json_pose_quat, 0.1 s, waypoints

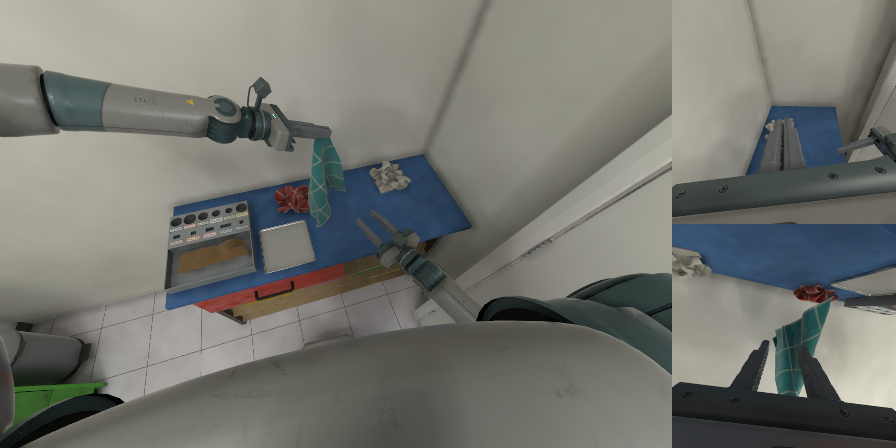R 517 -203 956, 91 41 -11, -41 91 1, 48. L 661 -100 1196, 27 -86 -44, -95 -30 2, 2. Base. Head -12 58. Camera 122 -15 1610, 51 -11 -85, -21 -98 0
{"right": {"position": [0.517, -0.203, 0.956], "rotation": [0.651, -0.151, 0.730, 0.144], "gripper": 0.048}, "left": {"position": [0.661, -0.100, 1.196], "rotation": [0.317, 0.688, -0.498, 0.422], "gripper": 0.002}, "base": [0.000, 0.000, 0.000], "head": [-0.210, 1.014]}

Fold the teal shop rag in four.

{"right": {"position": [0.515, -0.198, 0.955], "rotation": [0.667, -0.152, 0.714, 0.149]}, "left": {"position": [0.656, -0.097, 1.196], "rotation": [0.364, 0.629, -0.567, 0.388], "gripper": 0.000}, "head": [-0.212, 1.011]}
